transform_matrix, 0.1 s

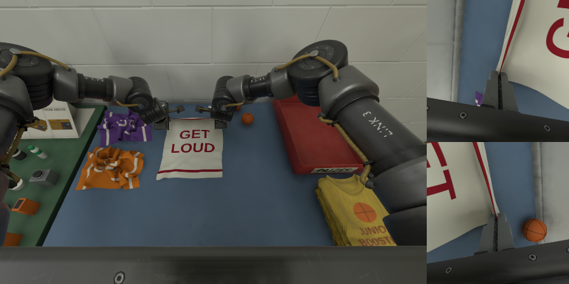R 671 -26 851, 59 2 -81, 81 2 59, 3. L 666 206 852, 59 1 -81, -81 -2 -59, 3. Base. Head 0 54. Camera 123 1 1430, 58 0 -81, 0 -100 0
right matrix: -0.030 0.808 0.589 0.671 1.000 0.023 0.019 -0.026 0.002 0.589 -0.808 0.851; gripper: 0.003
left matrix: 0.026 -0.807 0.589 0.666 -1.000 -0.024 0.012 0.206 0.005 -0.589 -0.808 0.852; gripper: 0.003
base: 0.000 0.000 0.000
head: -0.001 0.949

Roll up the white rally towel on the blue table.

right matrix: -0.030 0.787 0.617 0.681 1.000 0.023 0.019 -0.028 0.001 0.617 -0.787 0.846; gripper: 0.005
left matrix: 0.026 -0.787 0.617 0.675 -1.000 -0.019 0.019 0.207 -0.003 -0.617 -0.787 0.846; gripper: 0.001
head: -0.002 0.949
